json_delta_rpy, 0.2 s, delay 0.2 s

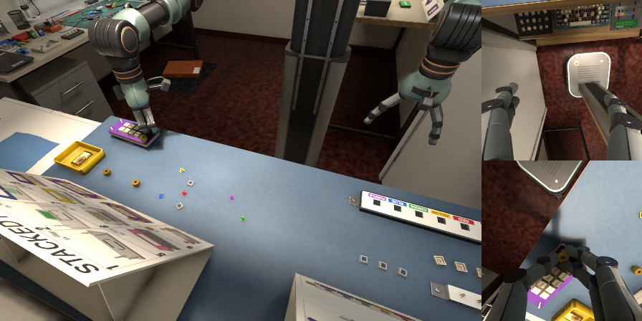R 372 -358 46, 0 0 -100, 77 63 0, 3, tips 0 -12 145, 12 12 146, -12 3 144. L 173 262 62, -1 -1 -100, -13 -99 1, 126, tips 0 75 145, 12 -74 147, -12 -74 147. Base. Camera 749 74 471, -61 -27 -75, -37 93 -3

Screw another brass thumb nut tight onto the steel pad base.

{"right": {"position": {"x": 0.1, "y": 1.5, "z": 0.1}, "rotation": {"roll": 0.1, "pitch": -0.1, "yaw": -23.4}, "grip": 0.00}}
